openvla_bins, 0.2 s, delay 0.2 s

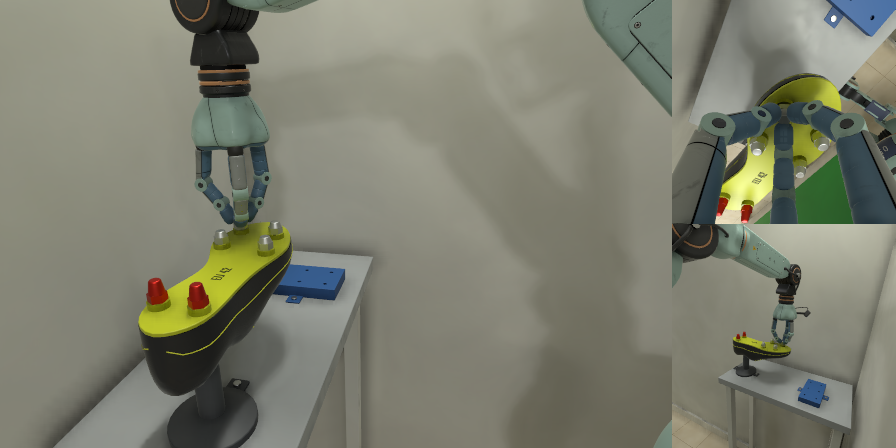R -127 -14 577, 3 94 35, 98 4 -20, 8, tips 0 -11 147, 10 6 147, -11 6 146. Base. Camera 368, -3 -94 -34

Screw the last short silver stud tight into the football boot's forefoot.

128 128 128 126 49 99 34 128 124 128 131 130 128 125 130 128 128 128 128
